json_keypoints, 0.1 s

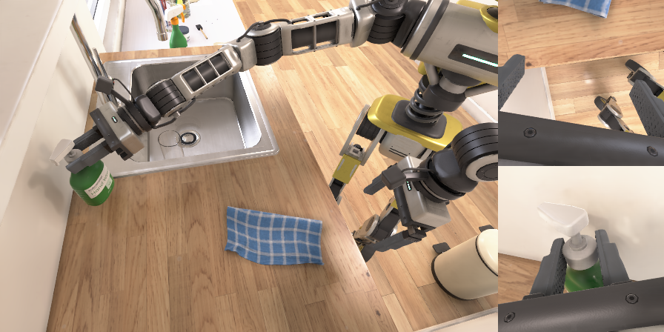R 708 -582 1066, 91 -33 -24, -34 -94 0, 30. L 467 -48 1023, 11 -23 -97, -91 -42 0, 110. Camera 802 -157 1471, -53 -28 -80, -53 85 5
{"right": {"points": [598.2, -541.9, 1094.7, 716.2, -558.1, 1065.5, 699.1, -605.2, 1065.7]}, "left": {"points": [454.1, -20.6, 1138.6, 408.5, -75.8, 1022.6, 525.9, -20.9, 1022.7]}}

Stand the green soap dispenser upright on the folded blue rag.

{"right": {"points": [594.7, -537.2, 1095.7, 711.5, -555.1, 1066.5, 698.8, -593.0, 1066.7]}, "left": {"points": [453.7, -20.4, 1138.8, 408.2, -75.7, 1022.7, 525.6, -20.6, 1022.9]}}
